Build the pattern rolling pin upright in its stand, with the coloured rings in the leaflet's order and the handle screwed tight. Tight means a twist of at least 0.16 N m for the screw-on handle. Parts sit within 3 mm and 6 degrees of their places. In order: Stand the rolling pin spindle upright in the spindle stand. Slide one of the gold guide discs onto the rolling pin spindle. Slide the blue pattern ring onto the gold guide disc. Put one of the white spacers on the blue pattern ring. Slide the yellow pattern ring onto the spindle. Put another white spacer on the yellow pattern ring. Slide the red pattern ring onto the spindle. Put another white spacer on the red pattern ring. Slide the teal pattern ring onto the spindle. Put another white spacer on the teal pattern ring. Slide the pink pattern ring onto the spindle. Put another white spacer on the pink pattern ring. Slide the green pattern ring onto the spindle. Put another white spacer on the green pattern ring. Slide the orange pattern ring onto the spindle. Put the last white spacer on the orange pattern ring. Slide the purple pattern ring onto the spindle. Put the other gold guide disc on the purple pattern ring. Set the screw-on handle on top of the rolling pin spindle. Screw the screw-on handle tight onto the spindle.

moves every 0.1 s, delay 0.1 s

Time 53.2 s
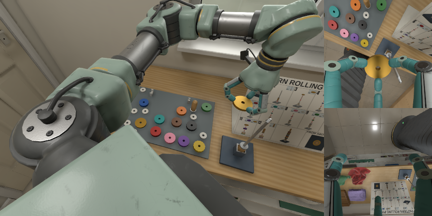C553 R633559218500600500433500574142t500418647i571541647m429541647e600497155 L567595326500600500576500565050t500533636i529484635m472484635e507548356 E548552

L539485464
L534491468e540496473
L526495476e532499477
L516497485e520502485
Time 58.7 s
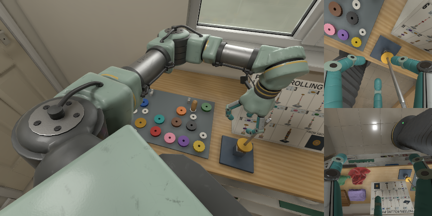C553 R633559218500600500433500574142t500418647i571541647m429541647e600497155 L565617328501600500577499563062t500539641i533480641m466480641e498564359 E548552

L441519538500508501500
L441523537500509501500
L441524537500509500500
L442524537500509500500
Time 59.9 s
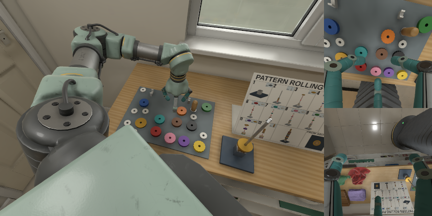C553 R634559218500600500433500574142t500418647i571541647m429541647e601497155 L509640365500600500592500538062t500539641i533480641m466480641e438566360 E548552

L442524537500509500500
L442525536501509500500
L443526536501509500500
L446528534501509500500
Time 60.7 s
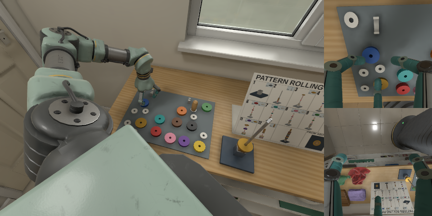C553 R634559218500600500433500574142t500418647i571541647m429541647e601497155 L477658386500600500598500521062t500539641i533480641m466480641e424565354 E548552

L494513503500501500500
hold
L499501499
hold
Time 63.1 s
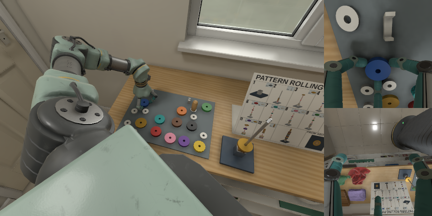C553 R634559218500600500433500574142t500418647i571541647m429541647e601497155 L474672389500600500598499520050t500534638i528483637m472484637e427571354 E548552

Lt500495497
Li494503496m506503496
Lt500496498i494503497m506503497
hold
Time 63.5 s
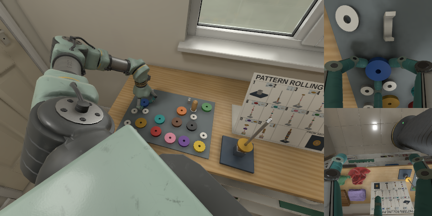C553 R634559218500600500433500574142t500418647i571541647m429541647e601497155 L473672389500600500598500520048t500533636i527484636m473484636e427572354 E548552

hold
L500493499
L501485499
L504473496
L510465492
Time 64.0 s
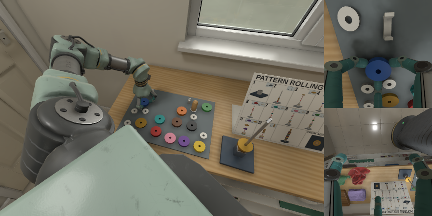C553 R634559218500600500433500574142t500418647i571541647m429541647e601497155 L474668388500600500598500520048t500533637i527484636m473484636e426570354 E548552

L522460483
L534460475
L543460468
L547461465
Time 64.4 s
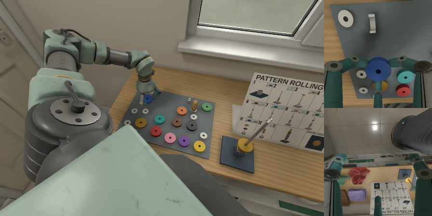C553 R634559218500600500433500574142t500418647i571541647m429541647e601497155 L483656382500600500598500520048t500533637i527484636m473484636e425566355 E548552

L548462464
L548462465
L548462465e531498513
L548461465e537496514
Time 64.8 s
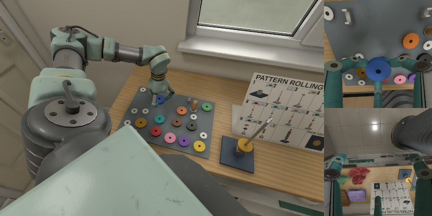C553 R634559218500600500433500574142t500418647i571541647m429541647e601497155 L499644370500600500598500520048t500533637i527484636m473484636e432566358 E548552

L548462464500500501500
L548462464
L548462464
L547462464
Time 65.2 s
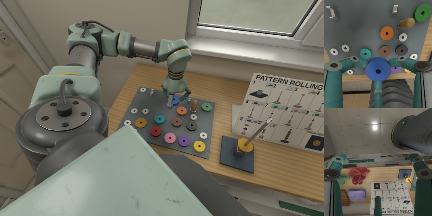C553 R634559218500600500433500574142t500418647i571541647m429541647e601497155 L515632359500600501598500520048t500533637i527484636m473484636e445564362 E548552

L547462464
L547462464
L548462464
L548462464
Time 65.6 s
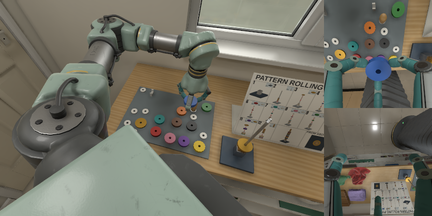C553 R634559218500600500433500574142t500418647i571541647m429541647e601497155 L531619348500600501598500520048t500533637i527484636m473484636e463561365 E548552

L548462465
L547462465
L548463464
L548465463
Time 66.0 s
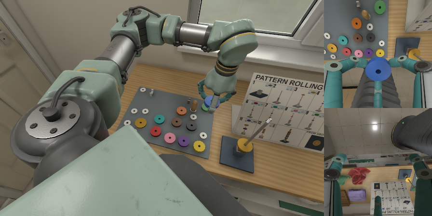C553 R633559218500600500433500574142t500418647i571541647m429541647e601497155 L547607336499600501598501520048t500533637i527484636m473484636e483555364 E548552

L549469463
L549472464
L548477465
L545482466
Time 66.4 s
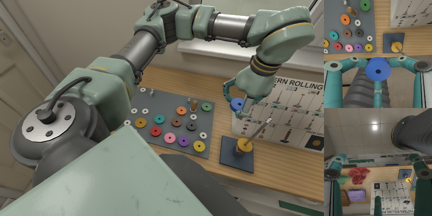C553 R633559218500600500433500574142t500418647i571541647m429541647e600497155 L564598325499600500598501520048t500533637i527484636m473484636e503549358 E548552

L543487467
L540491470
L532495476
L522497483
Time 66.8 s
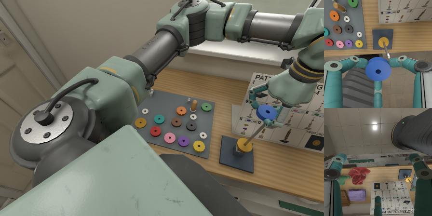C553 R633559218500600500433500574142t500418647i571541647m429541647e600497155 L576595315499600500598501520048t500533637i527484636m473484636e515546351 E548552

L512499490
hold
L500499499
hold
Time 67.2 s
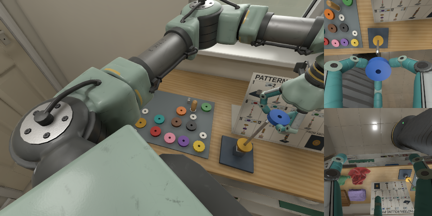C553 R633559218500600500433500574142t500418647i571541647m429541647e600497155 L581595312499600500598501520048t500533637i527484636m473484636e521546347 E548552

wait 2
Li495504498
hold
L497499501
L496499501
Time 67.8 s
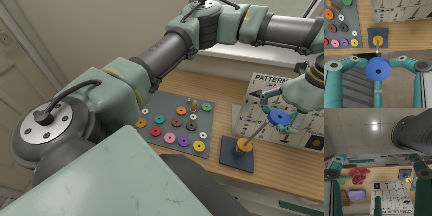C553 R633559218500600500433500574142t500418647i571541647m429541647e600497155 L581595312499600500598501520048t500533637i528485636m473484636e521546347 E548552

hold
hold
hold
hold
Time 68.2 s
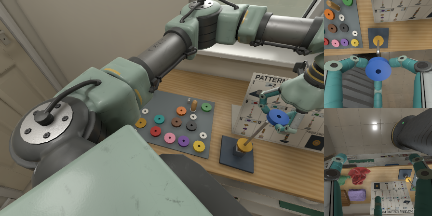C553 R633559218500600500433500574142t500418647i571541647m429541647e600497155 L581595312499600500598501520048t500533637i528485636m473484636e521546347 E548552

L500502504
L501505509
L502511513
L502514514
L501517511
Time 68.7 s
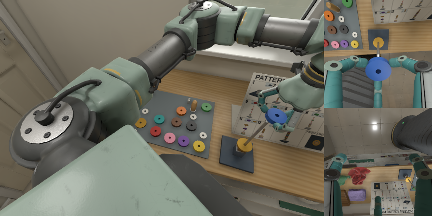C553 R633559218500600500433500574142t500418647i571541647m429541647e600497155 L582598316499600500598501520048t500533637i528485636m473484636e520547348 E548552

L500518506e500518501
L499519502e502518499
L499519500
L498525499
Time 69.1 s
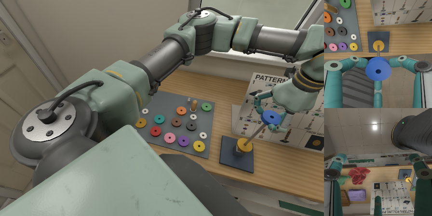C553 R633559218500600500433500574142t500418647i571541647m429541647e600497155 L582604317499600500598501520048t500533637i528485636m473484636e520553348 E548552

L498531499
L498540500
L498543500
L498538500
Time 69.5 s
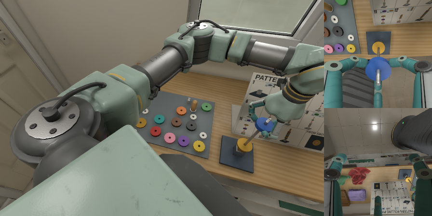C553 R633559218500600500433500574142t500418647i571541647m429541647e600497155 L582617317499600500598501520048t500533637i528485636m473484636e519561348 E548552

L498529500t500495498i496502499m504502499
L499516500t500499500i499501500m501501500
Lt500501501i501500501m499500501
Lt500503503i502499503m498499503
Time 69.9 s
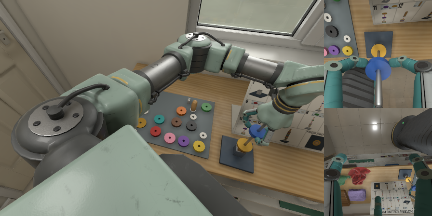C553 R633559218500600500433500574142t500418647i571541647m429541647e600497155 L582624317499600500598501520050t500534637i529484637m472484637e519566347 E548552

Lt500502502
hold
Li501499500m499499500
Lt500501500m498499500
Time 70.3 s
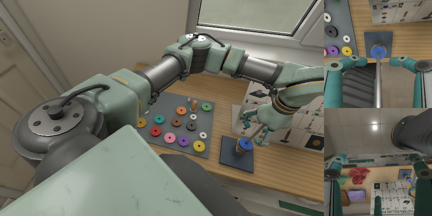C553 R633559218500600500433500574142t500418647i571541647m429541647e600497155 L582624317499600500598501520054t500536639i530483639m470483639e519566347 E548552

Li502498500
Lt500502500m498499500
hold
Lm499499500
hold
L497495500
L496490502
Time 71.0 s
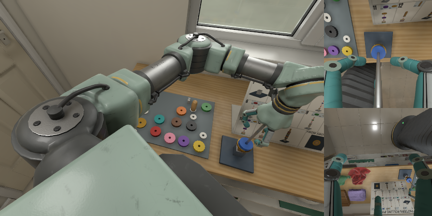C553 R633559218500600500433500574142t500418647i571541647m429541647e600497155 L582624317499600500598501520059t500538639i532482639m468482639e519566347 E548552

L490485507
L481483515
L468485526t500496496i496502494m504502494
L457490536t500494493
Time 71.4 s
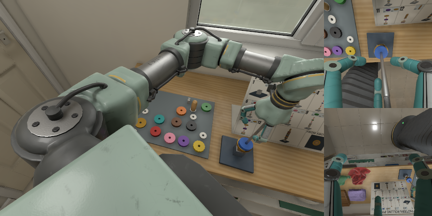C553 R633559218500600500433500574142t500418647i571541647m429541647e600497155 L577620321500600501598500520057t500537638i531482638m469482638e514562351 E548552

L450497542i496502494m504502494e449501527
L447505545t500498497i497502498m503502498
L446511545
L447516545t500499500m502501500
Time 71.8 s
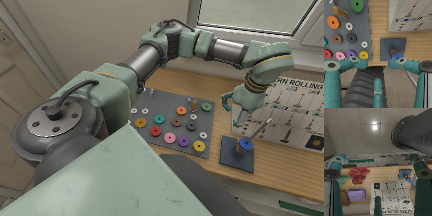C553 R633559218500600500433500574142t500418647i571541647m429541647e600497155 L561620335500600500598500520046t500532633i526485633m473485633e496563360 E548552

L447518544t500498500
L447519544t500501502i498501499m502501499
L447519544t500498501i495503498m505503498
L447519544t500501500i499501499m501501499
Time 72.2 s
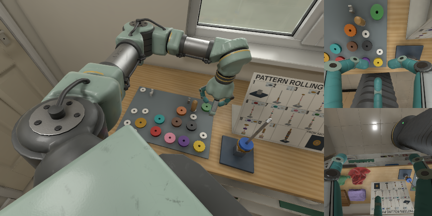C553 R633559218500600500433500574142t500418647i571541647m429541647e600497155 L544627350500600500598500520043t500532634i524486632m476486632e475565364 E548552

L447520544t500497498i497502499m503502499
L447519544t500499499i503498501m497498501
L447519544
L448519544
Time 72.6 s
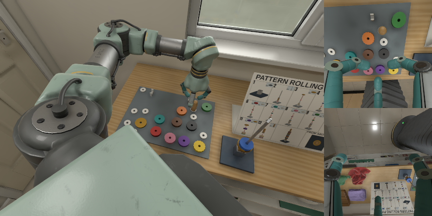C553 R634559218500600500433500574142t500418647i571541647m429541647e601497155 L529633363500600500598500520040t500530633i524486632m476486632e462565364 E548552

L448519544
L448519544
L448519544
L448519544
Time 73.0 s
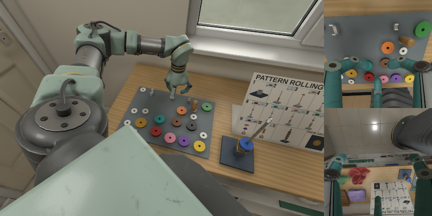C553 R634559218500600500433500574142t500418647i571541647m429541647e601497155 L510640379499600500598501520044t500530633i526485632m474485632e444566362 E548552

L448519544
L448519544
L448519544500500499500
L448519544
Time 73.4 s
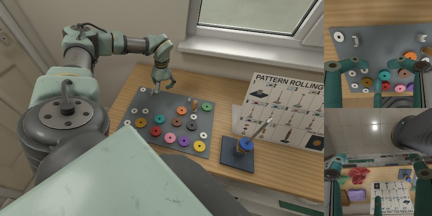C553 R634559218500600500433500574142t500418647i571541647m429541647e601497155 L493647394500600500598500520044t500530633i526485633m474485632e436566359 E548552

L449520543
L450521542
L454524537
L462526531
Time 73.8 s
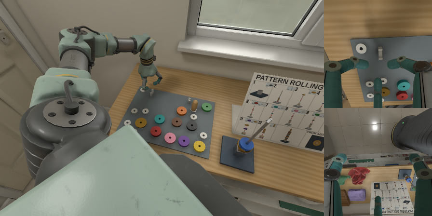C553 R634558218500600500433500574142t500418647i571541647m429541647e601497155 L477655408500600499598500520044t500530633i526485633m474485632e435568358 E548552

L472526522
L483523513
L491516506
hold
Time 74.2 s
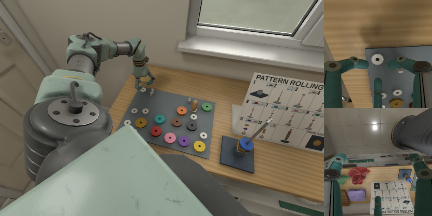C553 R634558218500600500433500574142t500418647i571541647m429541647e601497155 L470663414500600499598500519044t500530633i526485633m474485632e438573358 E548552

L499502500
hold
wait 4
L501498498
hold
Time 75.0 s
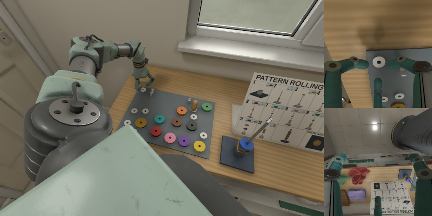C553 R634558218500600500433500574142t500418647i571541647m429541647e601497155 L469664414500600500598500520044t500530633i526485633m474485632e439574358 E548552

L501498498
hold
hold
L500507498
L501515497t500499500
